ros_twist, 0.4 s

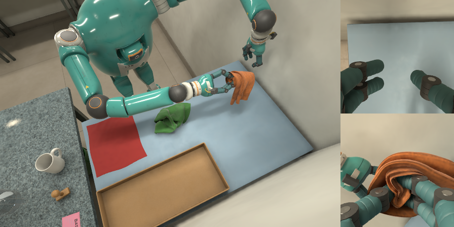R 605 212 251, 31 95 -8, 59 -25 -77, 0, tips 0 -7 146, 12 7 148, -12 8 147. L 568 402 198, 0 25 -97, 95 -29 -7, 31, tips 0 24 145, 12 -23 147, -12 -23 146. Base. Camera 826 -230 833, -39 23 -89, 60 80 -5

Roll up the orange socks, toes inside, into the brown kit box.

right_twist: {linear: {x: 0.010, y: -0.023, z: -0.005}, angular: {x: -0.02, y: -0.04, z: -0.02}}
right_gripper: {position: 0.000}
right_thumb: {thumb_x: 0.000, thumb_y: 0.000, thumb_z: 0.000}
right_index: {index_x: 0.000, index_y: 0.000, index_z: 0.000}
right_middle: {middle_x: 0.000, middle_y: 0.000, middle_z: 0.000}
left_twist: {linear: {x: 0.000, y: 0.000, z: 0.000}, angular: {x: 0.00, y: 0.00, z: 0.00}}
left_gripper: {position: 0.031}
left_thumb: {thumb_x: 0.000, thumb_y: 0.000, thumb_z: 0.000}
left_index: {index_x: 0.000, index_y: 0.000, index_z: 0.000}
left_middle: {middle_x: 0.000, middle_y: 0.000, middle_z: 0.000}
cmd_vel: {linear: {x: 0.000, y: 0.000}, angular: {z: 0.000}}
